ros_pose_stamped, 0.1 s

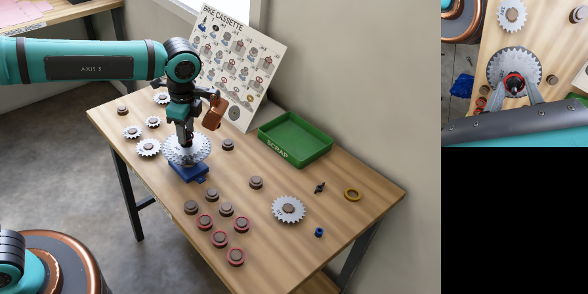R 582 -274 135, 0 0 -100, 92 40 0, 42. Base. Camera 97 -847 789, 54 49 -69, 68 -73 0
pose: {position: {x: 0.5819, y: -0.2738, z: 0.1347}, orientation: {x: -0.548, y: -0.837, z: 0.001, w: 0.000}}
gripper: {position: 0.0416}
base: {forward: 0.0000, left: 0.0000, turn_left: 0.000}

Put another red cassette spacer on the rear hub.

pose: {position: {x: 0.5818, y: -0.2742, z: 0.1212}, orientation: {x: -0.548, y: -0.837, z: 0.001, w: 0.000}}
gripper: {position: 0.0317}
base: {forward: 0.0001, left: 0.0000, turn_left: 0.000}
